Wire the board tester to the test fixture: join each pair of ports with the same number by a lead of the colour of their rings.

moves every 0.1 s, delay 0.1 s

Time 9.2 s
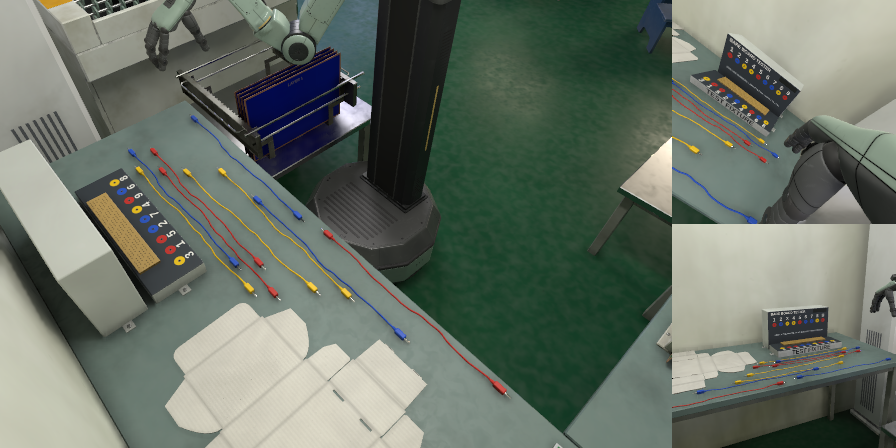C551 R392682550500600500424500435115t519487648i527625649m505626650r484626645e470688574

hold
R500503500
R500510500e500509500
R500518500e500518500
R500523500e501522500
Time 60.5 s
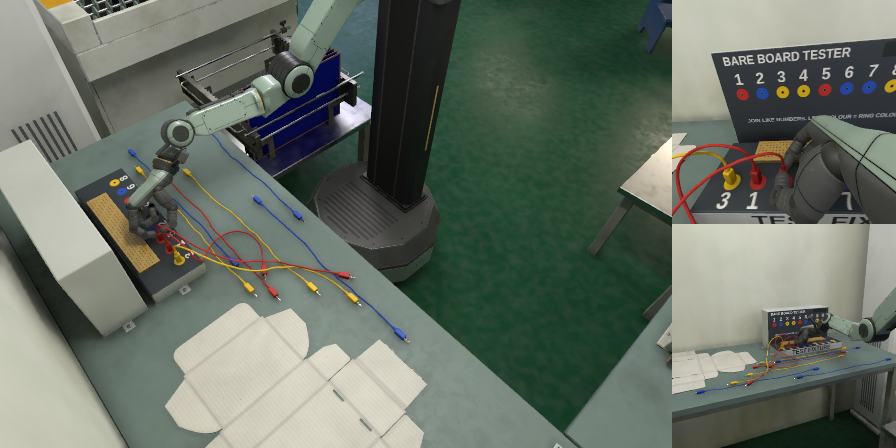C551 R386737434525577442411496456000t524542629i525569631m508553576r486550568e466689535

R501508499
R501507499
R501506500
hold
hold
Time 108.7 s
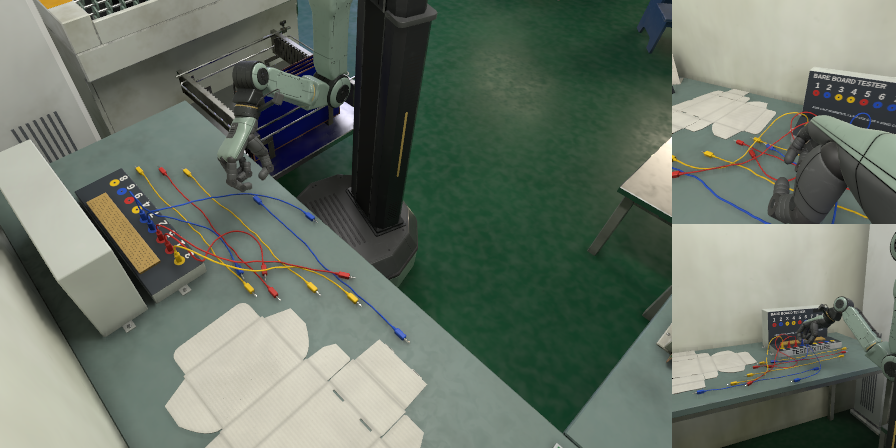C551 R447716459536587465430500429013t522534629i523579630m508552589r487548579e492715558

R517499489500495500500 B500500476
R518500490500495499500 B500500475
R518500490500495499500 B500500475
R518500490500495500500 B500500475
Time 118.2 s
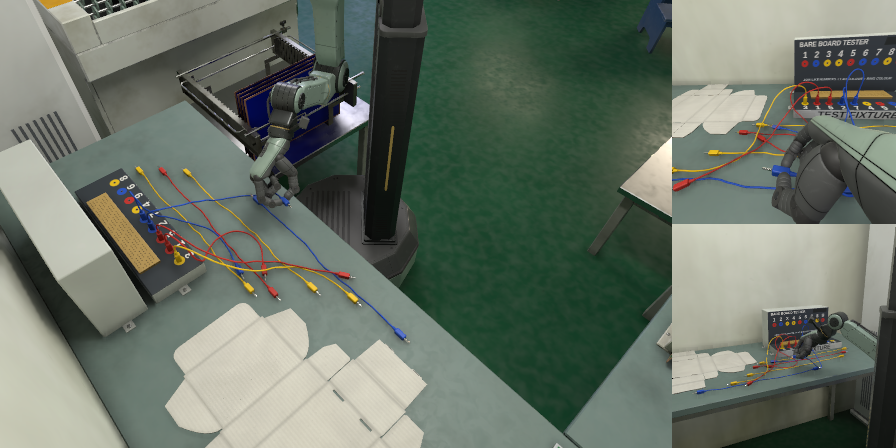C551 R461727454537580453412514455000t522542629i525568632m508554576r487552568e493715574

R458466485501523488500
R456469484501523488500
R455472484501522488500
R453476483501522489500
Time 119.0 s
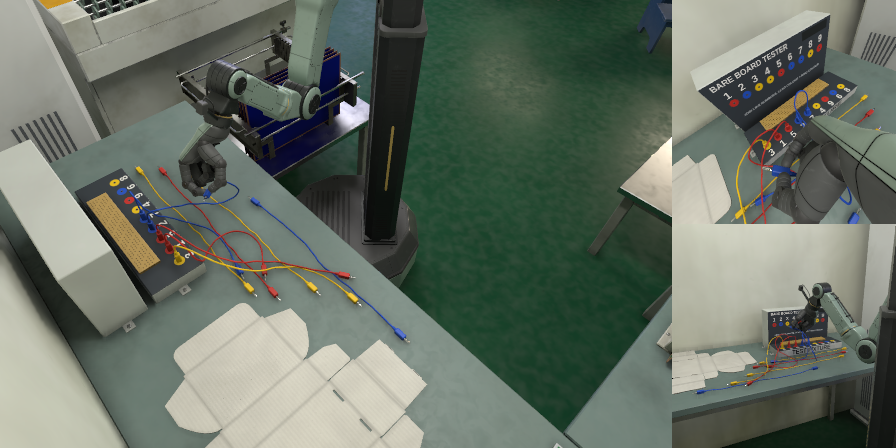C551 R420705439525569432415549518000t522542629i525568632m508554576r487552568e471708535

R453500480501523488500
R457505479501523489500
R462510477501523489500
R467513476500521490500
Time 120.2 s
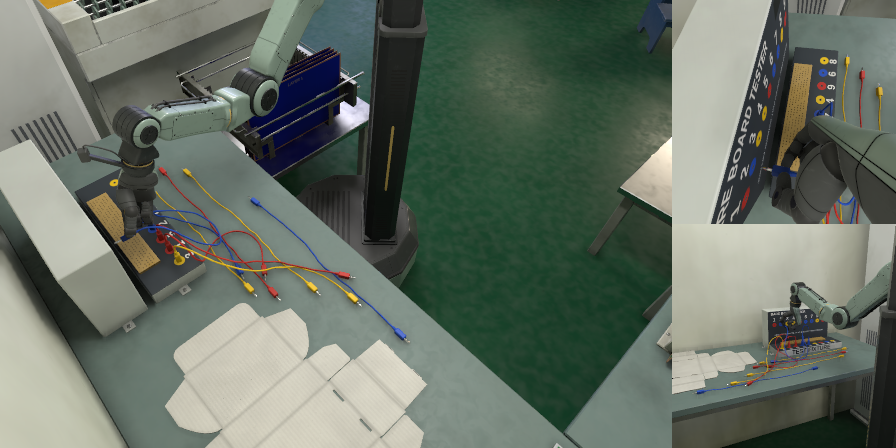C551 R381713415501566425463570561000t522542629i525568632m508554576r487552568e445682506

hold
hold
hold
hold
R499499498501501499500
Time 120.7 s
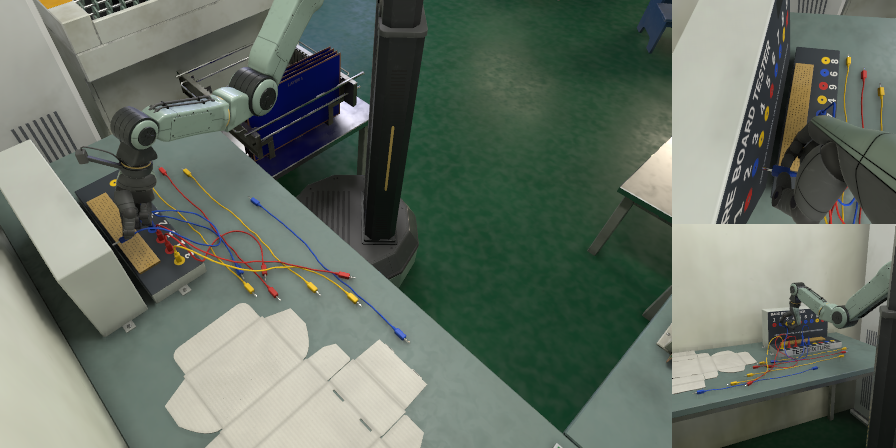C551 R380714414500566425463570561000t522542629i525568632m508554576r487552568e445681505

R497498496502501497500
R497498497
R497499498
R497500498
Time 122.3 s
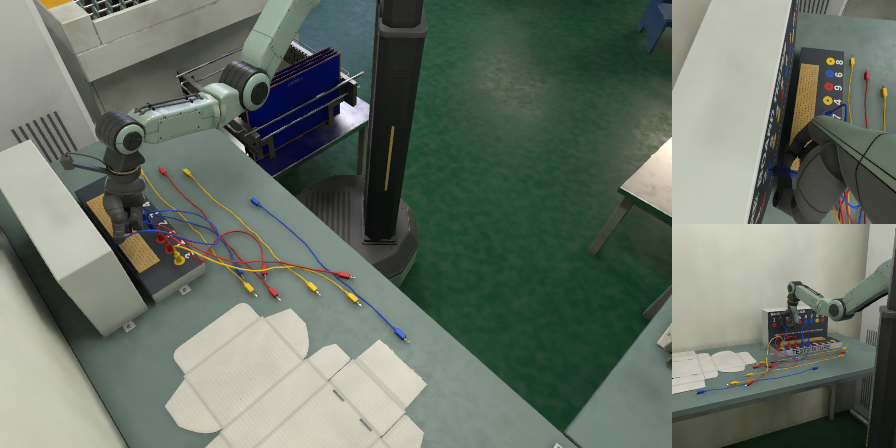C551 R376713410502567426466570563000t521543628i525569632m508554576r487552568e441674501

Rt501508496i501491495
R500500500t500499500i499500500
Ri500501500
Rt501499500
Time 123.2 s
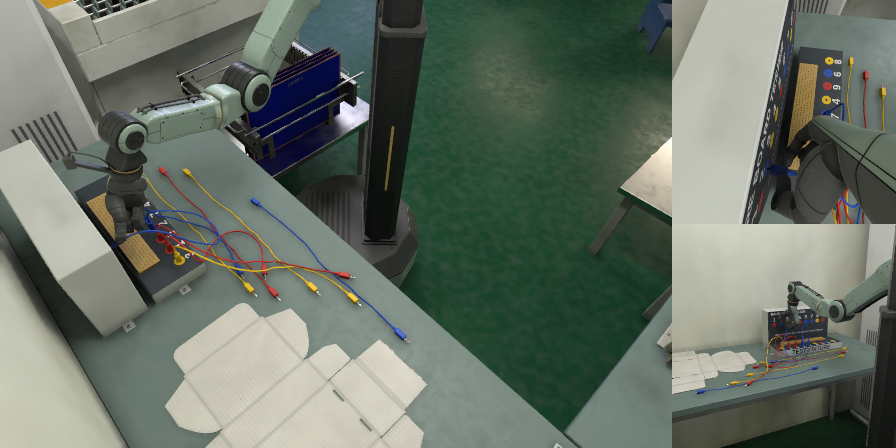C551 R378713411501567426466570563007t521538629i524574632m508554577r487552569e442676502

R504500503m500500507r500499506
R502501501t500501500m500500505r500498505
Rt500501500i500499500m500500504r500498505
R500500500
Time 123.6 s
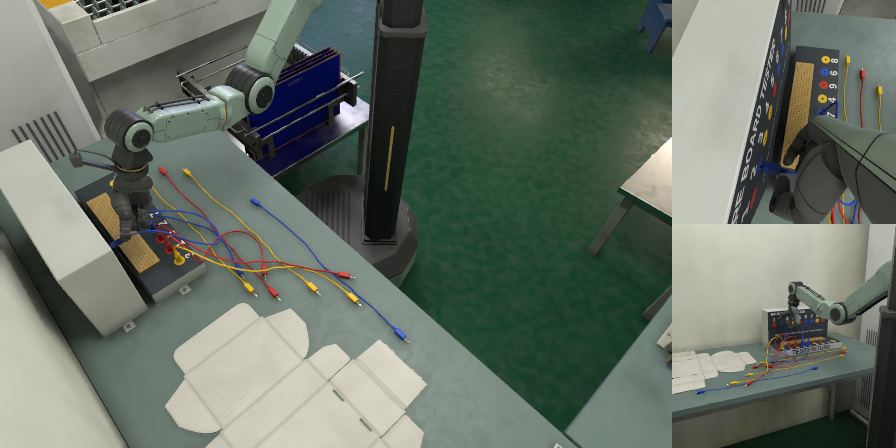C551 R380714412501567426466570563008t522537629i523576631m508552587r487550577e443678503

hold
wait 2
R499500501
hold
hold
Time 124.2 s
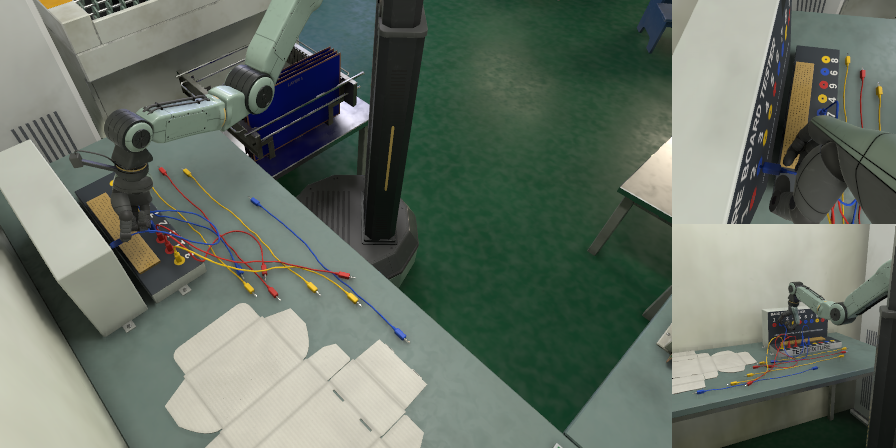C551 R380714412502567426466570563007t522537629i524575631m508552589r487548580e443678503

hold
Rt500502500i500496500
Rt500504500i501495500
Ri501495500
Rt500503500i501495500
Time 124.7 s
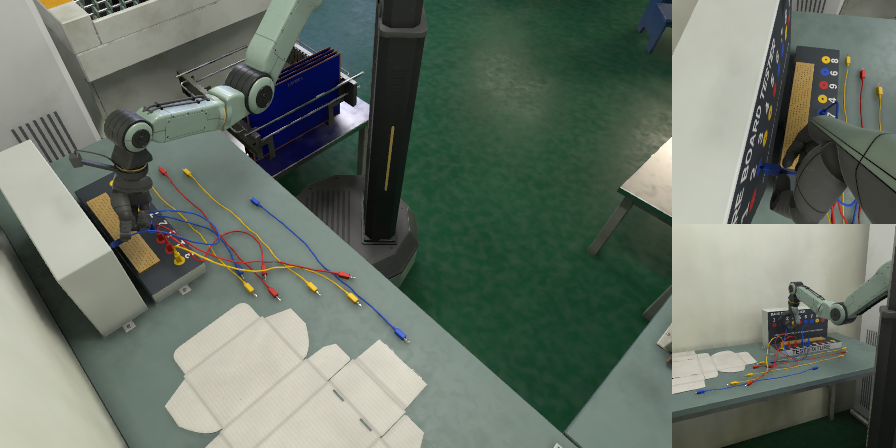C551 R380714413502567426466570563003t522540629i524571631m508552589r487548580e443678503

Rt500503500i500495500
Rt500503500i500495500
Rt500500499i500495500
Rt501510495i502490494m500500498r500500498
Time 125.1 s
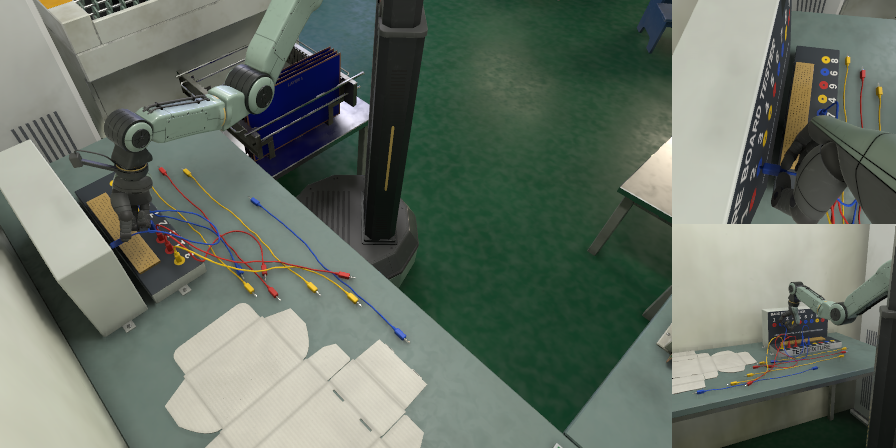C551 R380714413502567426466570563000t522542629i524567632m508552589r487548580e443678503

Rt503521487i504481485m500500496r500500496
Rt505530480i507474478
R498499498m500500496r500500496
R496499496t505531480i507472478m500500496r500500497
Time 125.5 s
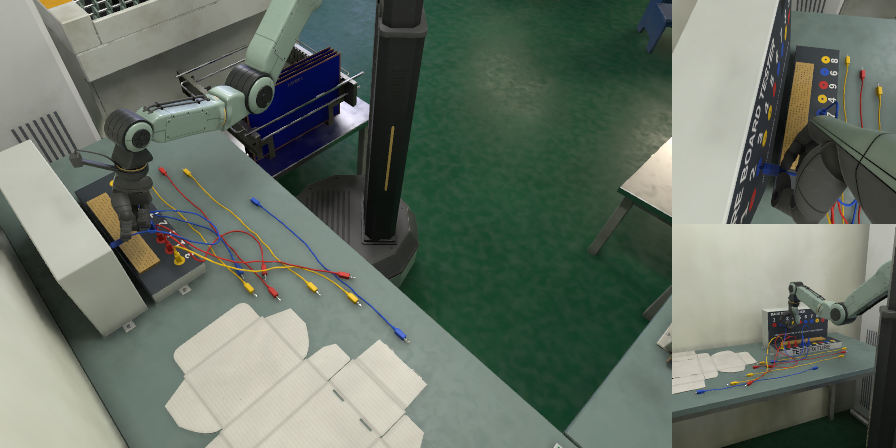C551 R380714413502567426466570563000t522542629i525566632m508552586r487548576e443678503

R493499494i507472477m500500496r500500497
R490499492m500500496r500501497
R488499489t506531479i508470476m500500496r500501497
R488500488
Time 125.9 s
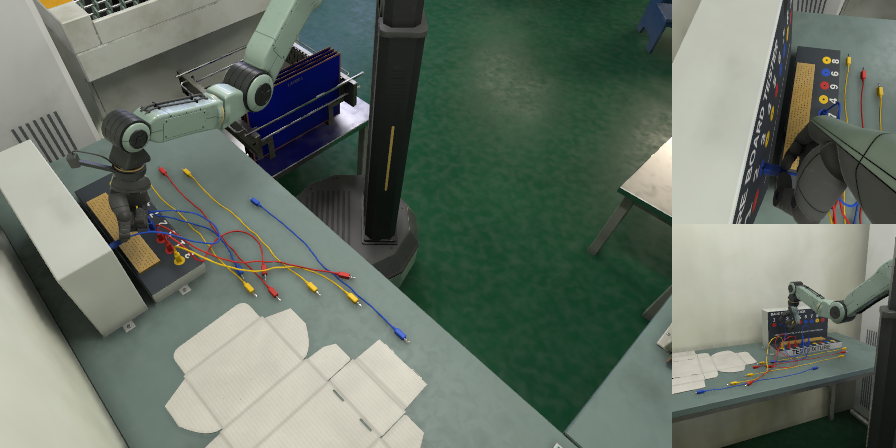C551 R378713412502567426466570563000t520543629i524567632m508552580r487549572e442676502

R489501489m500501497r500501497
R489501489500500501500
R491501491
R496502496t509530480m500501499r499502499
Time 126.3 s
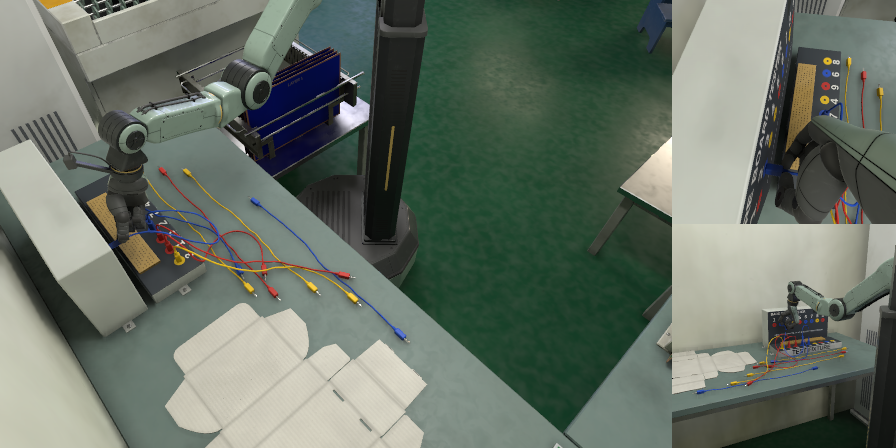C551 R378713411501568427466569564000t518544629i524568633m508553577r487550568e441674501

R500501499
R503501502
R504501503
hold
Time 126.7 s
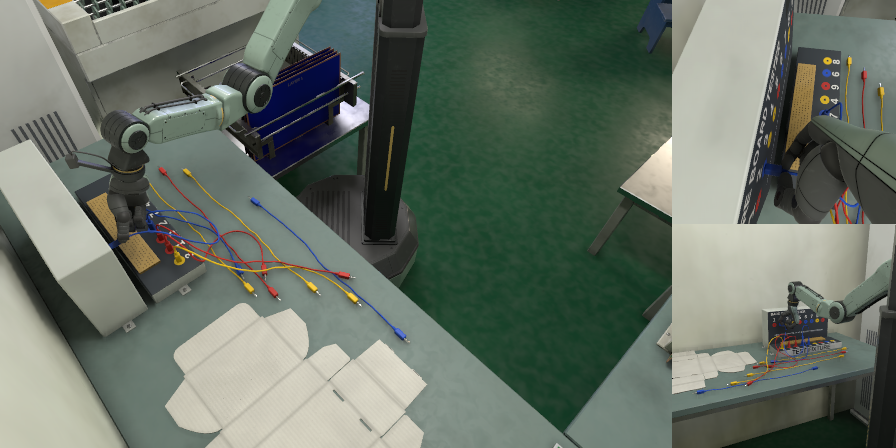C551 R378713412501567426466570563000t520544629i524567633m508554576r486552568e442676502

hold
hold
hold
hold
hold
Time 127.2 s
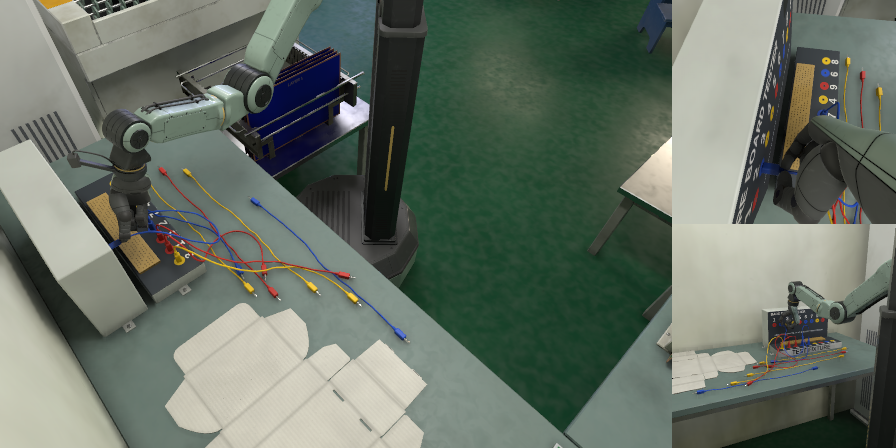C551 R379713412501568426466570563000t521545629i524567633m508554576r486552568e442677502

hold
hold
hold
hold
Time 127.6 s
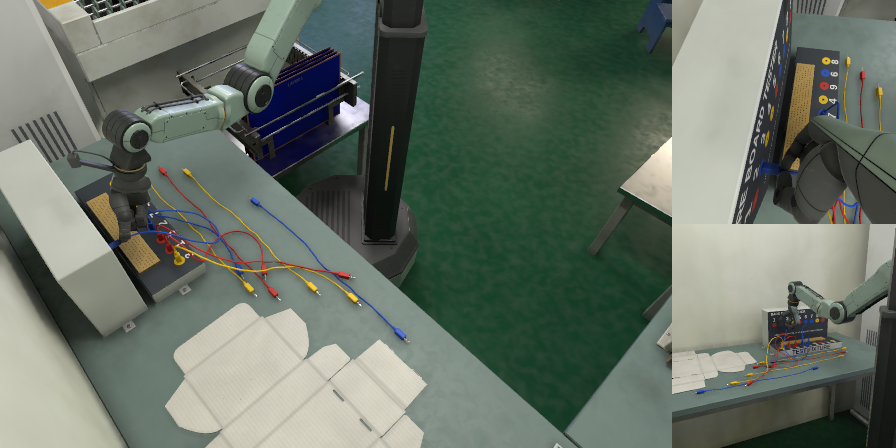C551 R379713412501568426466570563000t521545629i524567633m508554576r486552568e442677502

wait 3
R498499499t506527481i506475481m500500501r500499500
Rt504514491i503489491m500498504r501498504
R498499498t502497499i499507498m500499509r501497508
R497499498t502488500i498515500m499499511r500499507
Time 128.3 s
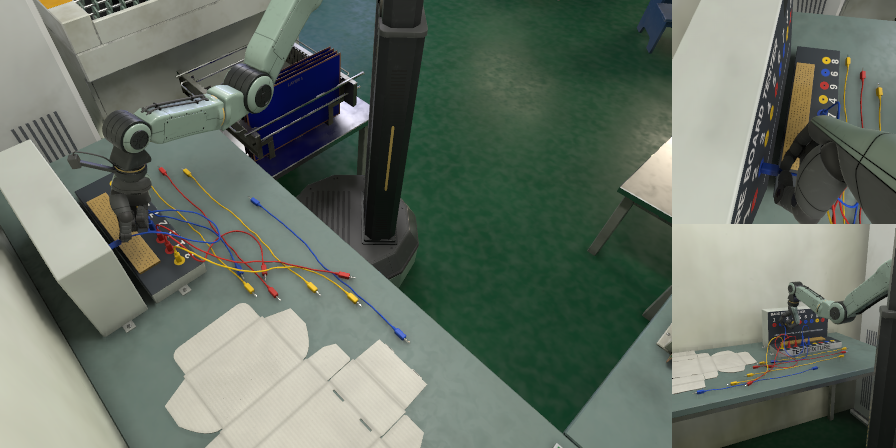C551 R379714412502568426466569563000t520546629i525563630m508553577r486551569e442677502

R497499498t502486501i498516501r500499507
Rt502486502m500499504r500499505
R500496501i499503501m500500502
R502494506t500500501i500499500
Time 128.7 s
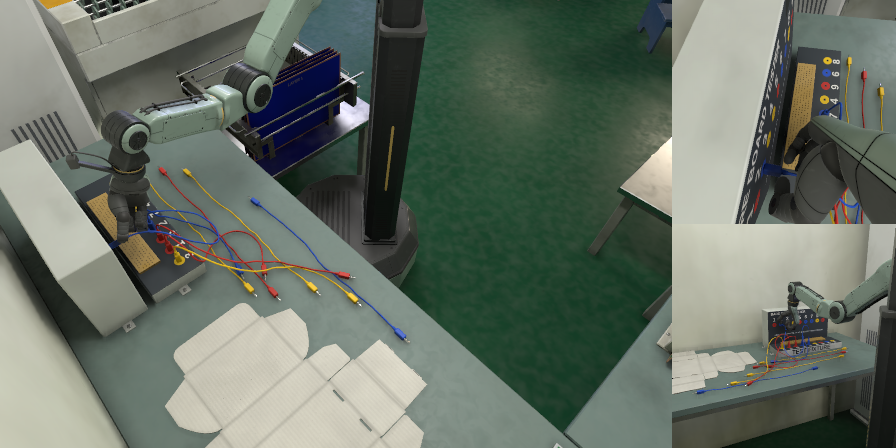C551 R378714411501567426466570563014t522533629i523580630m508552588r487549578e442676502

R503489510500499500500t500503500
R505485511499498501500
R512482511499494502500t500502499
R520479510499490504500
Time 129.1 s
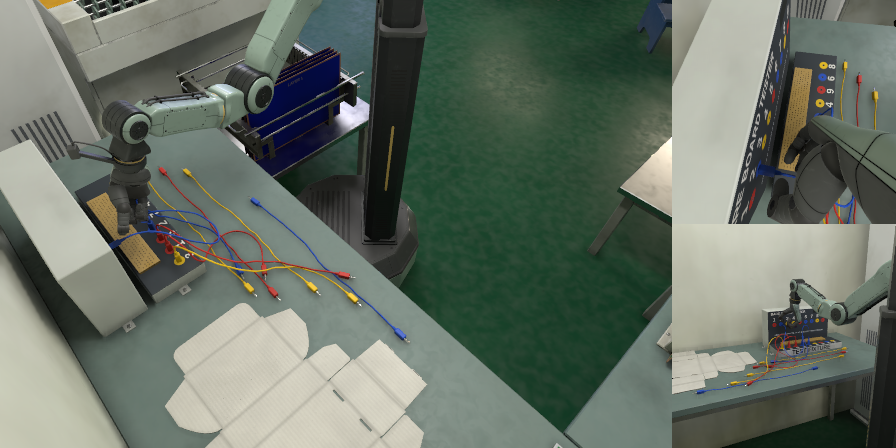C551 R380709415502567426464570562014t522533629i523579630m508552589r487548579e443679504

R529477506498485507500
R538479503497480508500
R545481500497477509500
R548484499497476510500
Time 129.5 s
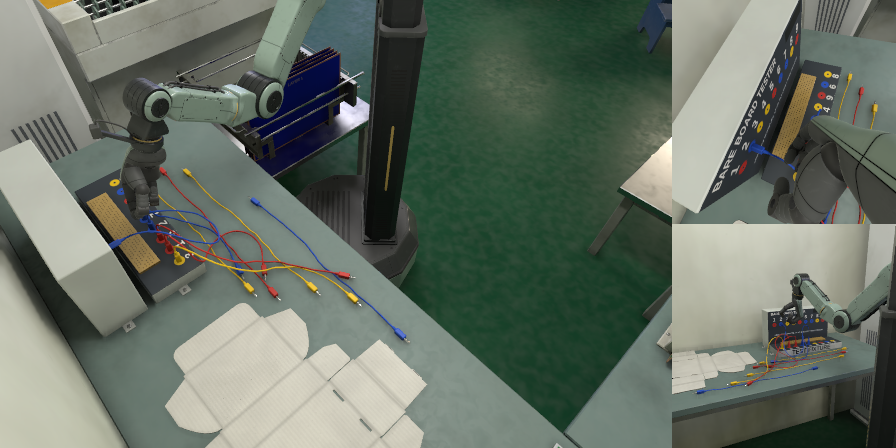C551 R392700418511566425446567551013t522534628i523579630m508552589r487548580e449686508

R549489498497475510500
R550494498496475510500
R550500498496475510500
R549506498496475510500
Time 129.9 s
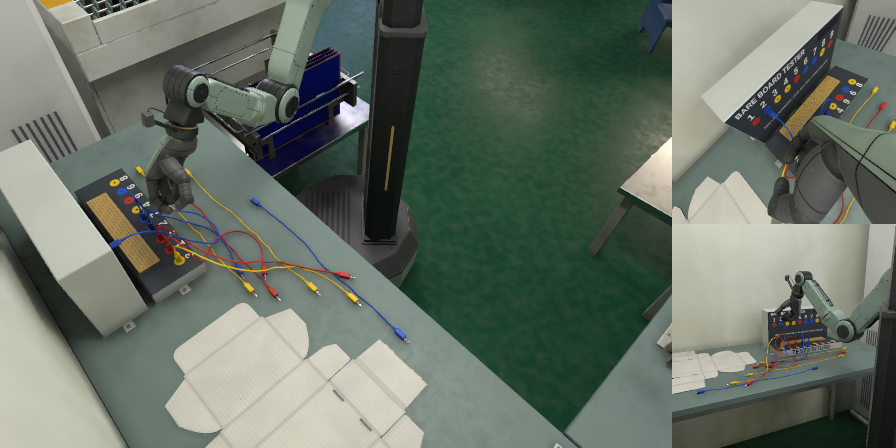C551 R414694418528565430422558523013t522534628i523579630m508552589r487548580e459694513

R546514498496476510500
R544520498496476510500
R541527498496476510500
R538532498497476510500
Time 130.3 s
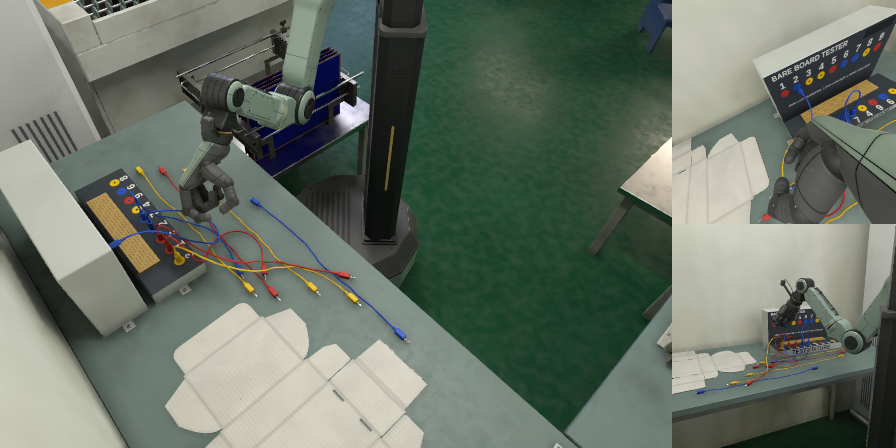C551 R435700417542568439411545489013t522534628i523579630m508552589r487548580e469702521

R537535498497476510500
R537535498496476510500
R537535498496476510500
R538534498496476510500
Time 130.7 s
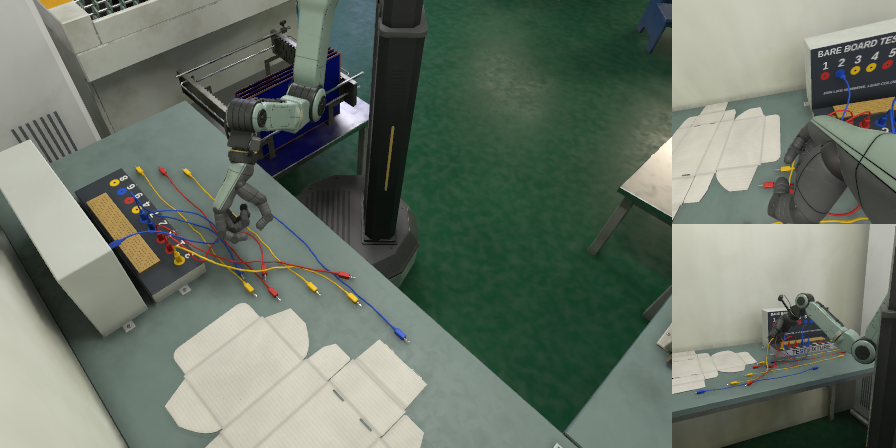C551 R452715417550573453416529455013t522534628i523579630m508552589r487548580e476708531

R539531498496476510500
R541526498496476510500
R542520497496476510500
R542516497497477509500
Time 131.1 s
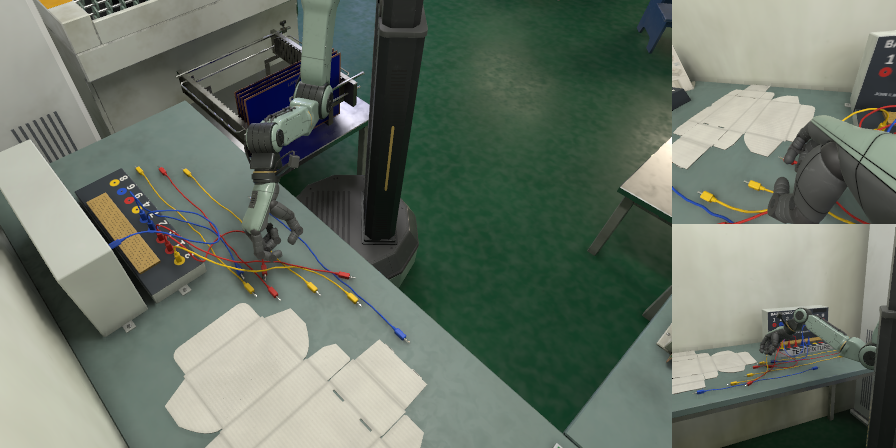C551 R470728416553579468435513425013t522534628i523579630m508552589r487548580e481710537

R539514497497479509500
R535514498497481508500
R527514498498485505500
R519513499499490503500
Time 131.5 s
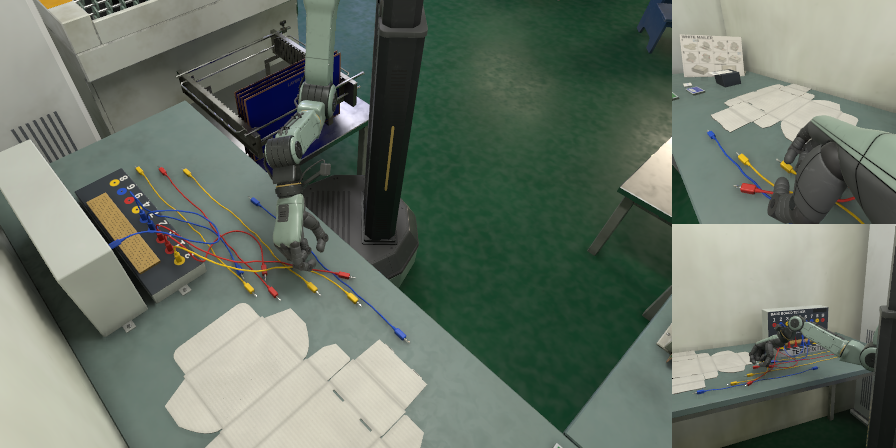C551 R487736416549585481461502408013t522534628i523579630m508552589r487548580e484711537

R509510499499495502500
R504507500
R501503500
R500501500500500500500
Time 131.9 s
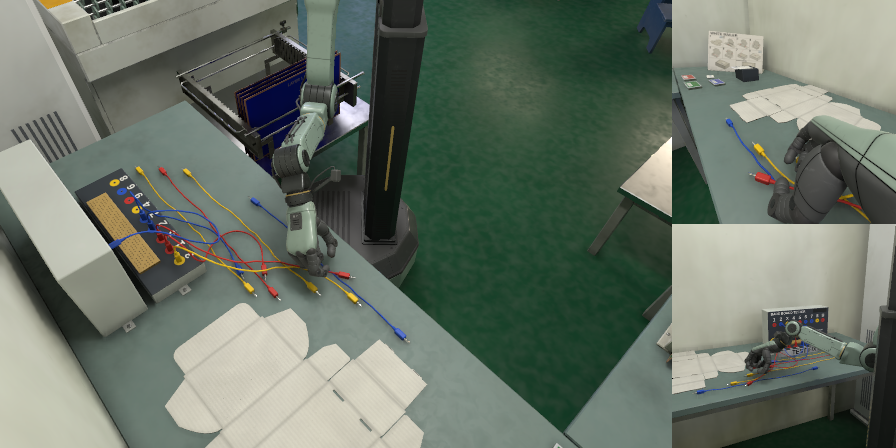C551 R492740415547587485471500404013t522534628i523579630m508552589r487548580e485711537

hold
hold
R503503499t500502500i500497500
R507507499500499500500i500497499
R512511498t501509497i502491496m500500497r500501497
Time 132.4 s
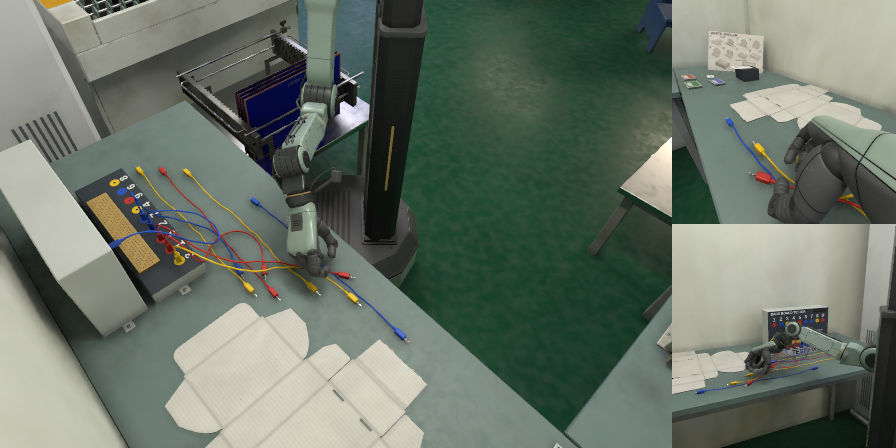C551 R493741415547587485471500404012t522534628i523579630m508552589r487548580e485711537

R514513497500499499500t500501500i500499500m500500501r500500501
R513514497t500503499i500496499m500500499r500500499
R510513497500499500500t499496501i499503502m500500502r500500502
R506510499t499498501
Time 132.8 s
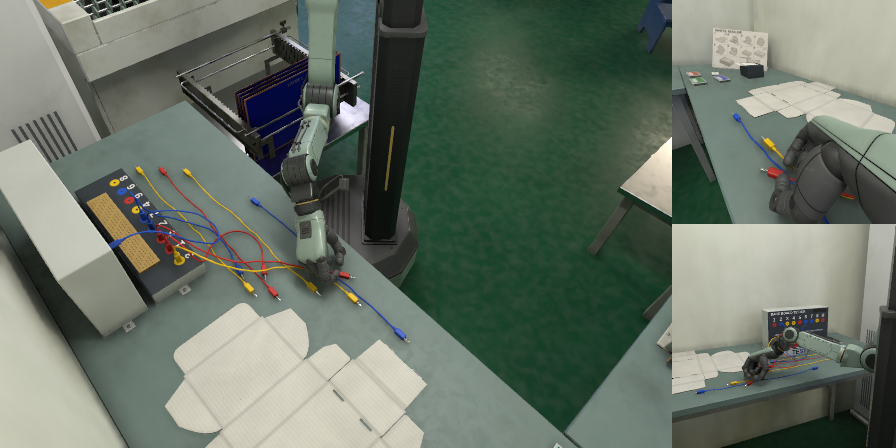C551 R498747414548586486472500404005t523539628i524574629m508552589r487548579e486711537

R503505499r500500501
R502503501t500499501
R501501502
R501500504
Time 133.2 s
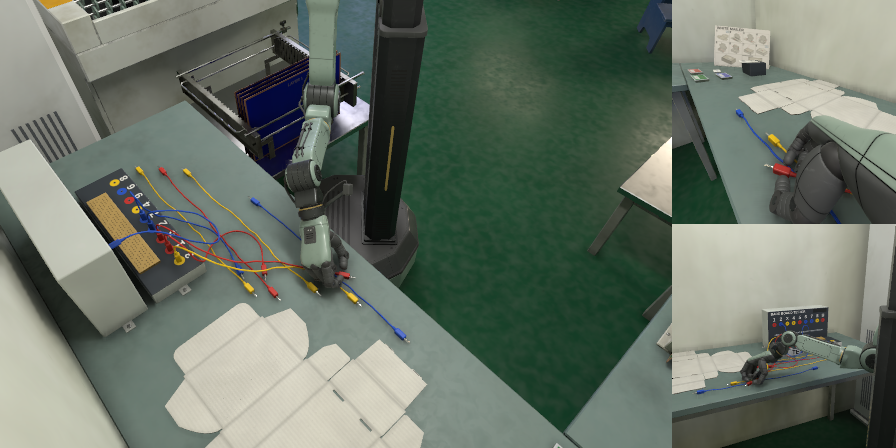C551 R500750414548587487473500404008t522537629i524576630m508552590r487549580e487710537

R502500506
R502503507
R502504507
R501502504
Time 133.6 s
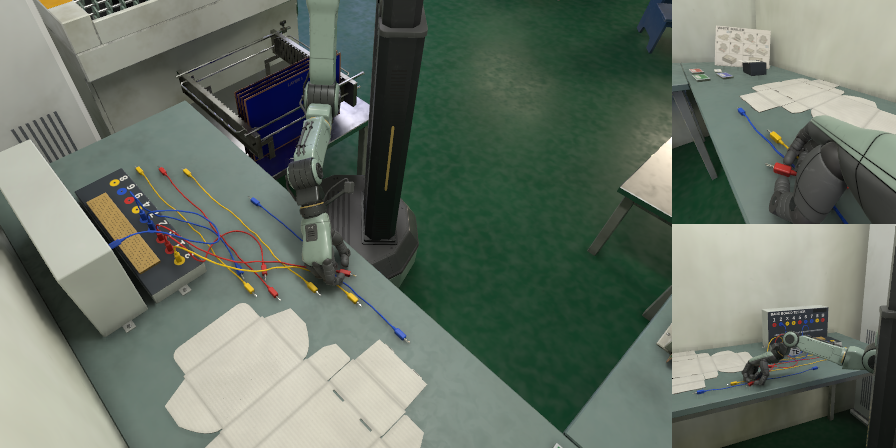C551 R501750416548587487473500404009t522536629i524576630m508552590r487549580e487711539

hold
hold
Rt500504500i500497501
R500501500t500505500i500495501
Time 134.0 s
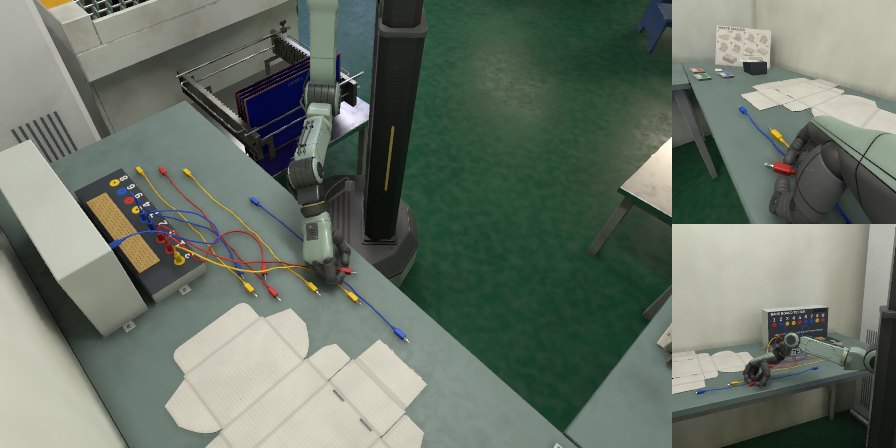C551 R501751417548587486473500404009t522536629i524576630m508552590r487549580e487711540

Ri501495500
Ri501494500
Rt500502500i501494500
Rt500498499i500499499
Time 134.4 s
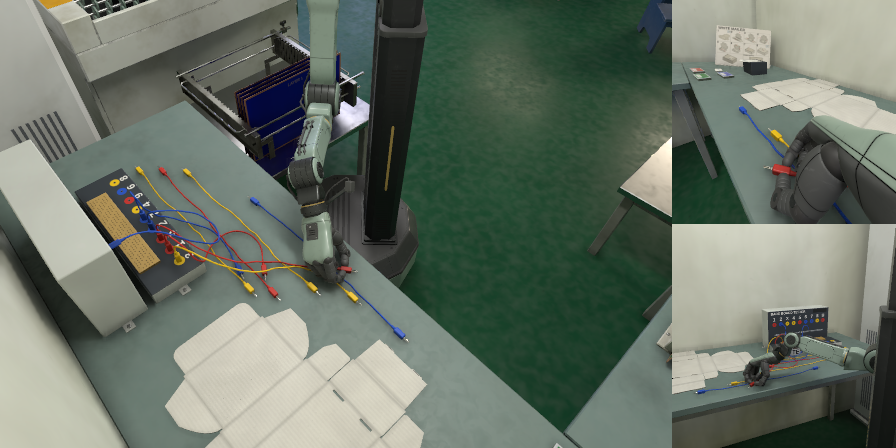C551 R501751417548587486473500404002t522541629i524571631m508552590r487549580e487711540

Rt501511494i502488493m500500498r500500498
Rt503523487i504478485m500499496r500500496
Rt504529482i506473480
Rm500500496r500500496
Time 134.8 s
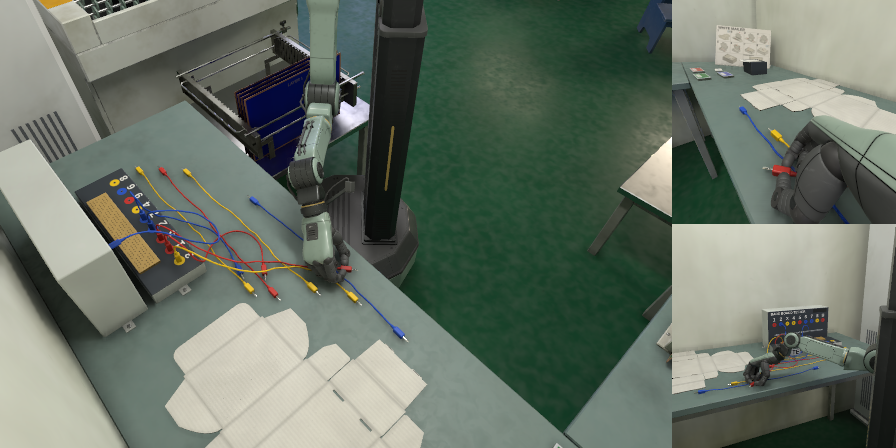C551 R501751417548587487473500404000t522542628i525569630m508552588r487549578e487711540

Rt504529482m500500496r500500497
Ri506472480m500500496r500500497
Ri506472479m500500496r500501497
hold
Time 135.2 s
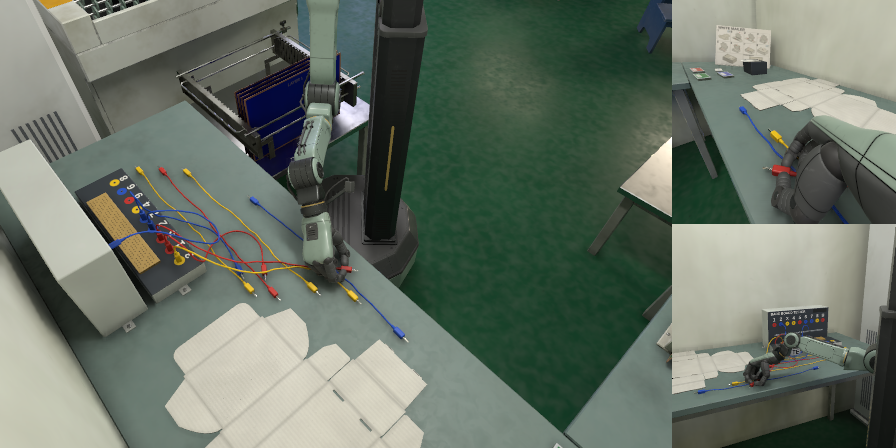C551 R501751417548587487473500404000t522542629i525569631m508551583r487549573e487711540

Rt505530480i507471478m500500496r500501497
R500500500
R499498501m500501497r500501497
R497493501500501499500
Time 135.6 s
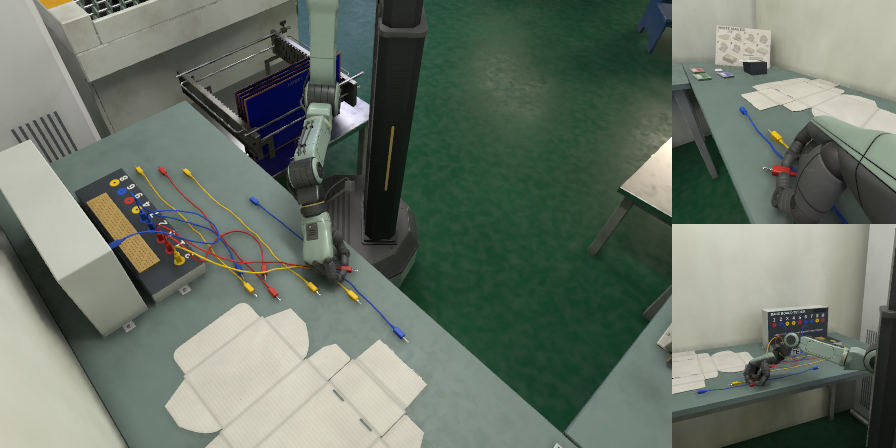C551 R501751417548587487473500404000t522542629i524569631m508552578r486550570e487711540

R494486502500502499500
R488479504501504498500m500502499r500501499
R482473507501508495500
R475468509502512493500
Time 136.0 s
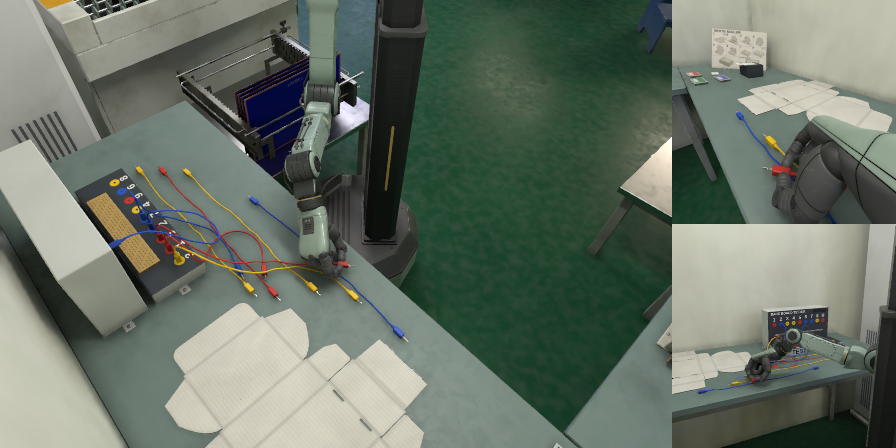C551 R498745418549586485470501405000t522542629i524569632m508553576r486551568e487712541

R469464511503515491500
R465462512504517489500
R462462513504518488500
R460461513504519488500
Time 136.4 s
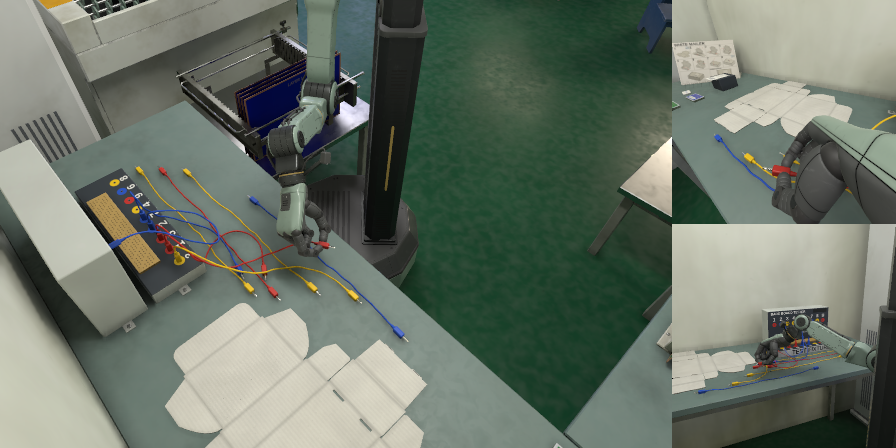C551 R486730422556579477450510414000t522542629i524569632m508554576r486552567e484712543

R460462514504519489500
R459463515504519489500
R458465515504519488500
R456469515504519488500
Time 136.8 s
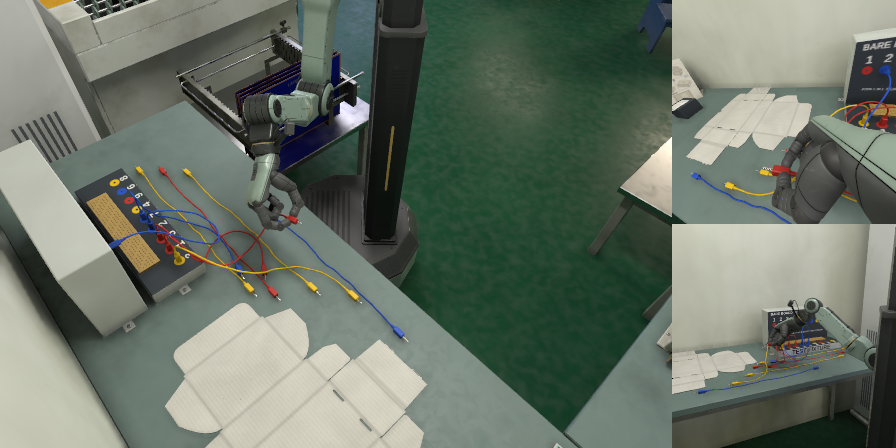C551 R469713428561570463431525432000t522542629i524569632m508554576r486552567e480711542

R455474515504519488500
R453481516504519488500
R450488517504519489500
R448494518504519489500
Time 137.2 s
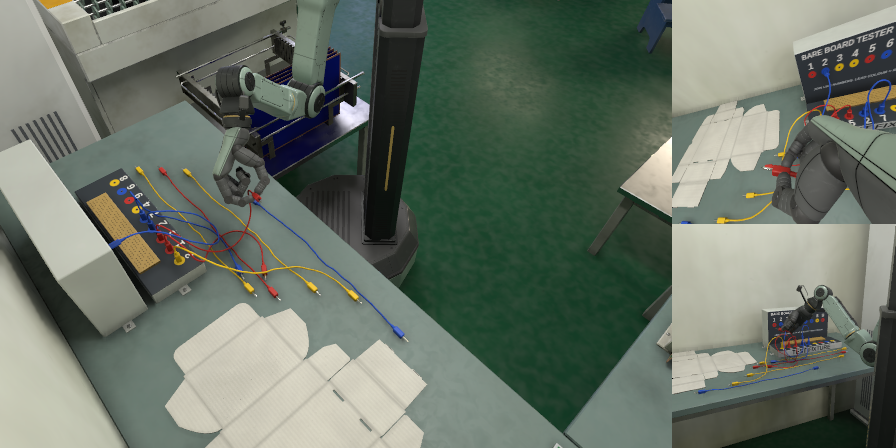C551 R449701435560561449420542456000t522542629i524569632m508554576r486552567e473710538

R447497518504519488500
R446500518504520488500
R446500518504520489500
R447501518504519489500
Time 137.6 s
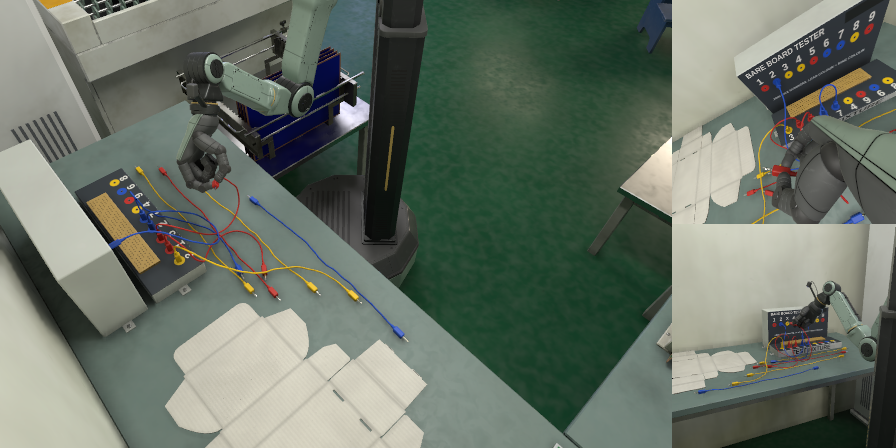C551 R425699442554554435420558482000t522542629i524569632m508554576r486552567e464708538

R447502518504519489500
R448504518504520489500
R448505517504520489500
R450507513504519489500
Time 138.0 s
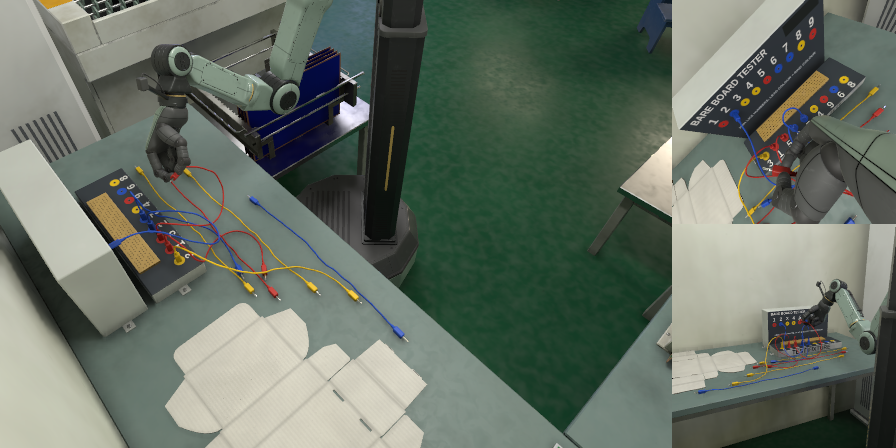C551 R402700450542549424431572508000t522543629i524569632m508554576r486552567e454704537

R453509508504519489500
R458512500504519489500
R462514492504520489500
R467516485504519489500
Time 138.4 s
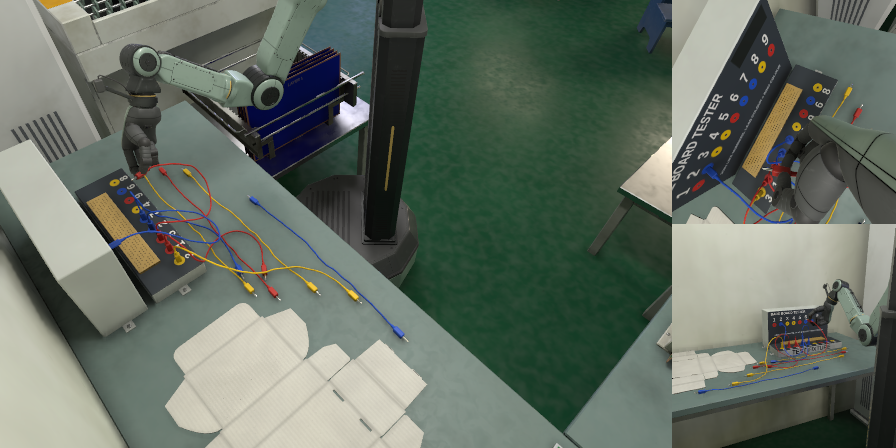C551 R380704453528547416450582529000t522543629i524569632m508554576r486552567e444698535

R472516479504517491500
R475514477503513493500
R479511478502510495500
R482508483502507497500
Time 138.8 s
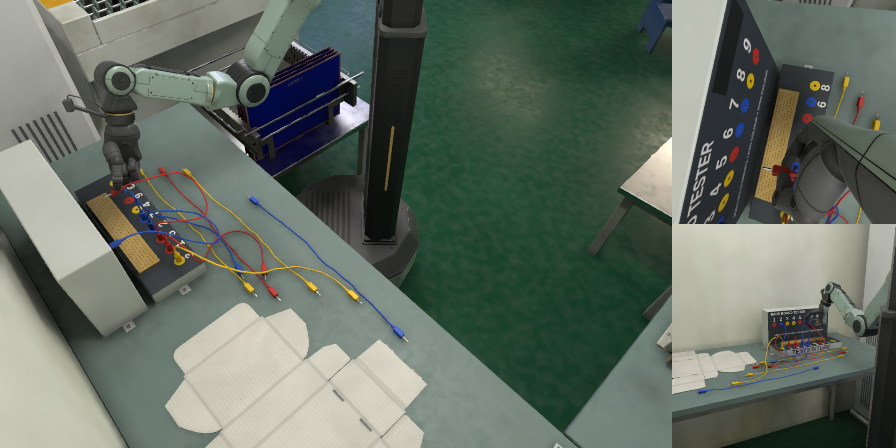C551 R366711445514548413472586543000t522543629i524569632m508554576r486552567e436691528

R486505487
R491502490
R495501493
R498501497
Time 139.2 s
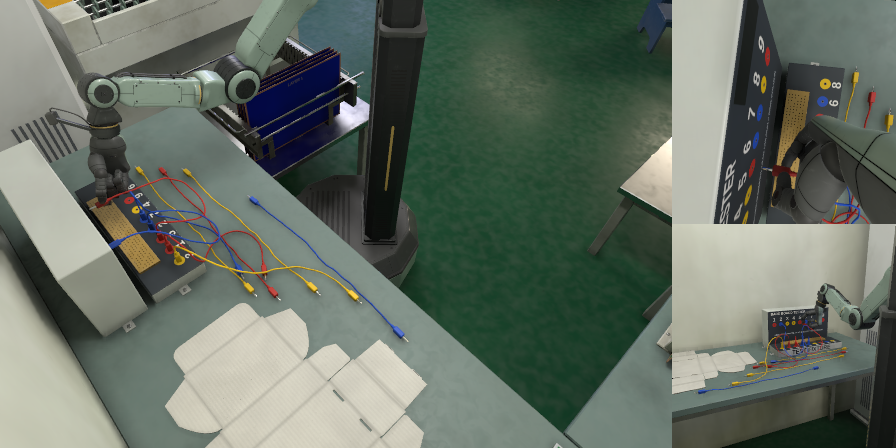C551 R359713439510549414478586546000t522543629i524569632m508554576r486552567e431685524

hold
R500499500
hold
hold
R499498498500499499500
